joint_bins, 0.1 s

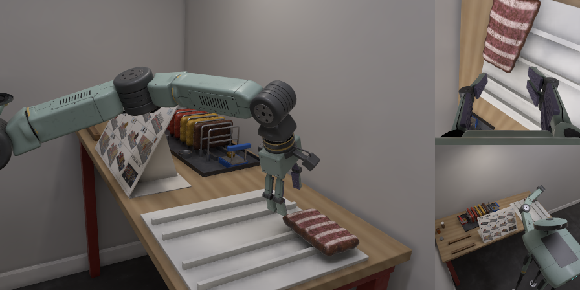R joints 5 110 98 62 92 93 2, 825 -341 108, 36 16 -92, -85 -36 -39, 74. Torso joints 613. Base. Camera 316 -984 505, 43 84 -34, 90 -44 5

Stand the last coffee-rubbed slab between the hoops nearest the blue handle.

129 125 129 132 135 115 142 170 128 128 128 128
